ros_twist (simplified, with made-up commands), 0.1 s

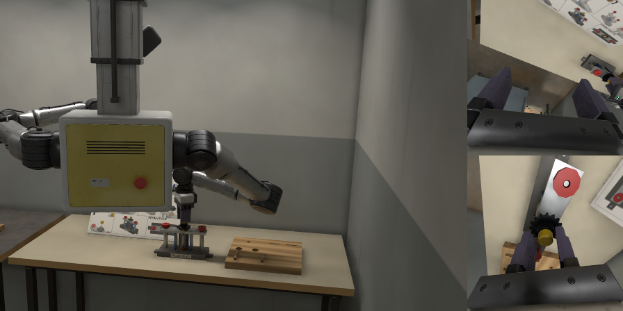R 356 -193 155, 0 0 -100, 96 27 0, 32. L 489 150 384, 0 0 -100, 0 -100 0, 94. Base. Camera -1367 -161 760, 97 -12 -20, -12 -99 3

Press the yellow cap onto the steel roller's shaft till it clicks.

right_twist: {linear: {x: -0.001, y: -0.055, z: 0.194}, angular: {x: -0.01, y: -0.02, z: 0.27}}
right_gripper: {position: 0.070}
left_twist: {linear: {x: 0.000, y: 0.000, z: 0.000}, angular: {x: 0.00, y: 0.00, z: 0.00}}
left_gripper: {position: 0.094}
cmd_vel: {linear: {x: 0.000, y: 0.000}, angular: {z: 0.00}}
